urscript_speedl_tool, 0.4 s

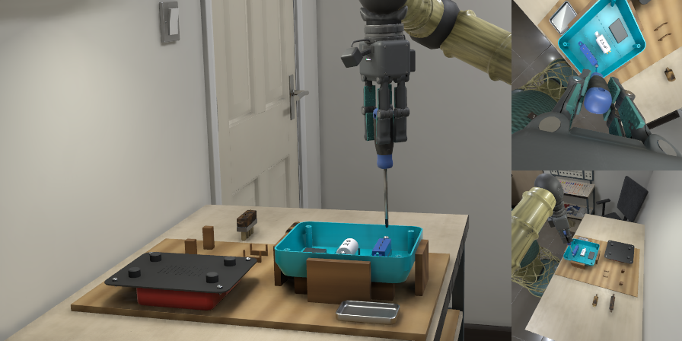R 205 224 1358, 0 100 -1, -32 1 95, 31. Base. Camera 1339, -1 20 98, 100 4 0

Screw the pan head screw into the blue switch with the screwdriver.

speedl(in_tool([0.000, 0.001, 0.037, 0.00, 0.00, 0.00]), a=5)
rq_move(254)
set_base([0.000, 0.000, 0.000])
